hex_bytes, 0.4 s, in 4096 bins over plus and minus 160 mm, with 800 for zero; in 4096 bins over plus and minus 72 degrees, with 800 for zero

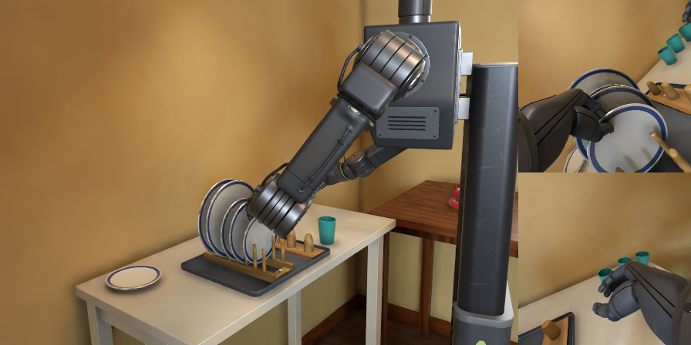R 150 425 1568, -80 57 -17, -20 0 98, 18, tips 12 24 104, 18 55 105, 4 55 105, -11 55 102, -23 57 92. L -12 427 1264, -26 91 33, 57 42 -71, 0, tips 13 -34 104, 18 -45 106, 5 -43 105, -10 -41 102, -22 -40 91. Base. Camera 1386, -1 23 97, 100 3 0

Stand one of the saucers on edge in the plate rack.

800800800800800800C6C8008008008008008008008008008008008008008008007FF81181A800800800FFF80680380D8008008007FE7F980D800800800800800800800800800
